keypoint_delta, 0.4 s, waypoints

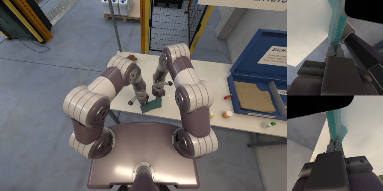R 112 788 391, 8 99 -15, -50 17 85, 8. L -4 787 331, 9 99 -13, 48 -16 -86, 11. Base. Head 0 62. Camera 1751, 0 88 47, 100 0 0

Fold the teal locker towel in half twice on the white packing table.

R491500485489497487502498483 L479500507489498487502499483 B501500500
